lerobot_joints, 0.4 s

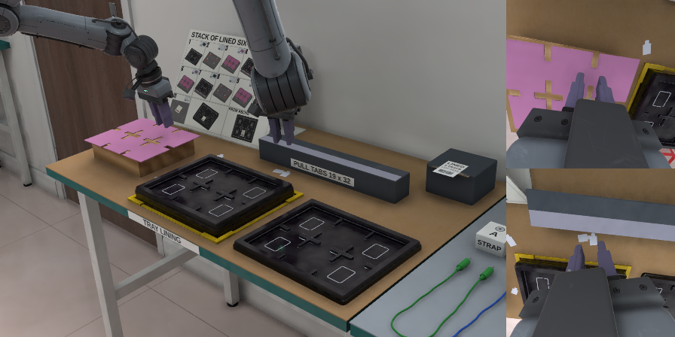R joints 6 14 -42 92 -32 -73 59, 376 -44 100, 20 6 -98, 29 -96 0, 25. L joints -27 40 -13 113 -38 -56 70, 267 299 102, 21 0 -98, 0 -100 0, 24. Torso joints 653. Base. Camera -727 -1087 732, 62 66 -42, 70 -71 -7
{"right_j1.pos": 5.6, "right_j2.pos": 14.4, "right_j3.pos": -42.1, "right_j4.pos": 91.9, "right_j5.pos": -32.1, "right_j6.pos": -72.7, "right_j7.pos": 58.6, "right_grip.pos": 27, "left_j1.pos": -27.2, "left_j2.pos": 40.1, "left_j3.pos": -13.0, "left_j4.pos": 112.7, "left_j5.pos": -37.8, "left_j6.pos": -55.7, "left_j7.pos": 70.1, "left_grip.pos": 25, "t1.pos": 652.7, "forward.pos": 0.0, "left.pos": 0.0, "turn_left.pos": 0.0}

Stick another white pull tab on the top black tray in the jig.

{"right_j1.pos": 9.7, "right_j2.pos": 15.5, "right_j3.pos": -52.4, "right_j4.pos": 80.7, "right_j5.pos": -19.2, "right_j6.pos": -62.9, "right_j7.pos": 60.5, "right_grip.pos": 27, "left_j1.pos": -27.2, "left_j2.pos": 40.1, "left_j3.pos": -13.0, "left_j4.pos": 112.6, "left_j5.pos": -37.8, "left_j6.pos": -55.7, "left_j7.pos": 70.1, "left_grip.pos": 25, "t1.pos": 652.9, "forward.pos": 0.0, "left.pos": 0.0, "turn_left.pos": 0.0}
